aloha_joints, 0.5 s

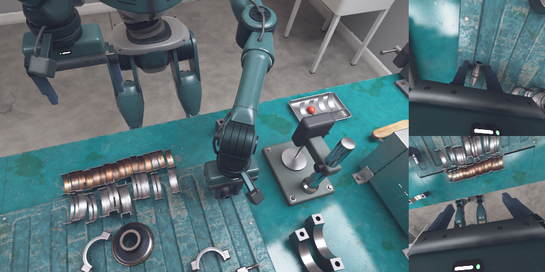R joints 121 39 -101 94 -66 97 -126, 457 -178 1162, 0 0 -100, 0 -100 0, 110. L joints 83 0 -91 32 -94 80 -151, 635 67 924, 7 -1 -100, -6 -100 1, 38. Torso joints 426. Camera 853 -84 1541, -52 20 -83, 29 96 4
[1.457, 0.004, -1.597, 0.560, -1.638, 1.397, -2.633, 0.34, 2.110, 0.682, -1.771, 1.648, -1.147, 1.686, -2.192, 1.00, 0.426]

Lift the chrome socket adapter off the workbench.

[1.454, 0.003, -1.598, 0.558, -1.639, 1.394, -2.633, 0.00, 2.110, 0.681, -1.771, 1.646, -1.146, 1.687, -2.193, 1.00, 0.425]
